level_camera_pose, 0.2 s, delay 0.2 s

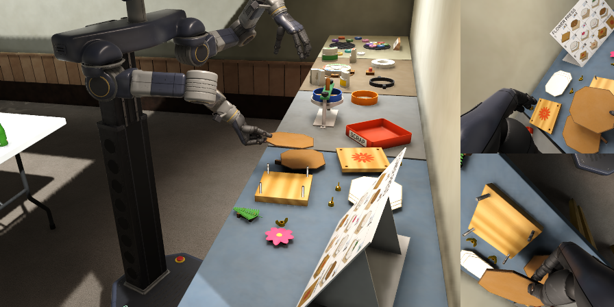R 104 661 1482, 97 10 -21, -9 100 2, 0, tips 15 39 125, 16 53 126, 7 44 64, -10 41 58, -22 41 53. L 192 393 1610, 0 100 0, -72 0 70, 96, tips 15 12 123, 21 -106 124, 4 -106 125, -13 -107 122, -28 -104 102. Base. Camera 1658, -2 44 90, 100 5 0
R526665620597510479491600502000t500500500i500500500m500500500r500500500l500500500 L548598653500600500428500570096t500500500i500500500m500500500r500500500l500500500 B500500500

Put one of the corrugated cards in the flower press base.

R519667598597506475494600501000t502511496i501492498l501499500
